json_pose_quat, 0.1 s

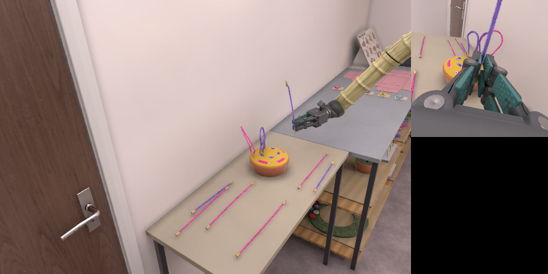R 781 -406 169, 47 88 -10, 88 -48 -5, 7. Base. Camera 282 864 847, 56 -68 -48, -79 -61 -8
{"arm": {"position": [0.781, -0.406, 0.169], "rotation": [0.359, -0.648, -0.363, -0.565], "gripper": 0.007}, "base": [0.000, 0.000, 0.000]}

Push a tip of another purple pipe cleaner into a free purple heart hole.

{"arm": {"position": [0.801, -0.370, 0.159], "rotation": [0.349, -0.616, -0.346, -0.616], "gripper": 0.000}}
